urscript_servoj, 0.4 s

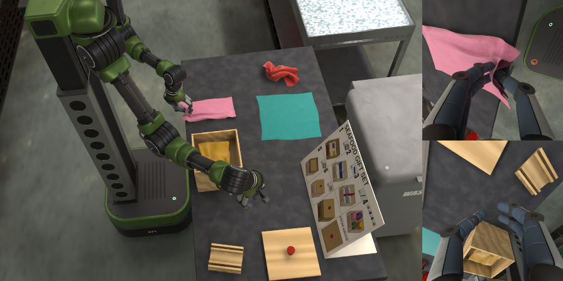R joints 46 27 83 40 -100 109, 511 -572 201, 0 0 -100, -82 -58 0, 19, tips 0 -19 145, 12 17 147, -12 17 146. L joints -48 -15 107 12 -101 51, 297 13 24, 42 1 -91, -91 -3 -42, 0, tips 0 7 146, 12 -6 148, -12 -5 147. Torso joints 717. Base. Camera 404 -1271 1566, -1 58 -81, 99 -8 -7
servoj([0.8115, 0.4741, 1.4505, 0.7058, -1.7513, 1.9067]) # right
rq_move(217) # right
set_thumb([0.000, -0.019, 0.145]) # right
set_index([0.012, 0.017, 0.147]) # right
set_middle([-0.012, 0.017, 0.146]) # right
servoj([-0.8378, -0.2699, 1.8611, 0.2082, -1.7621, 0.8912]) # left
rq_move(255) # left
set_thumb([0.000, 0.007, 0.146]) # left
set_index([0.012, -0.006, 0.148]) # left
set_middle([-0.012, -0.005, 0.147]) # left
set_torso([0.717])
set_base([0.000, 0.000, 0.0000])

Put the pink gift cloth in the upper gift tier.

set_index([0.012, 0.017, 0.146]) # right
set_middle([-0.012, 0.017, 0.147]) # right
servoj([-0.7910, -0.2494, 1.9047, 0.3007, -1.7649, 1.0785]) # left
set_thumb([0.000, -0.007, 0.140]) # left
set_index([0.012, 0.007, 0.142]) # left
set_middle([-0.012, 0.006, 0.143]) # left
set_base([0.000, 0.000, 0.0001])
